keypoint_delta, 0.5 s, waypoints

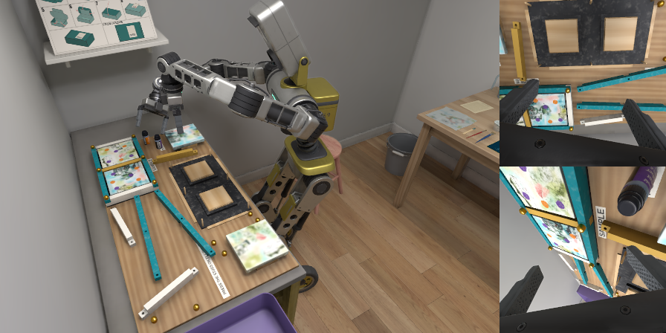R -452 792 1241, -17 67 -72, 71 59 39, 110. L -255 606 994, 0 100 0, 23 0 -97, 110. Base. Camera 944, -1 63 77, 100 1 0

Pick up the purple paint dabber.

R488484469530612563534520631 L500500500 B500500500
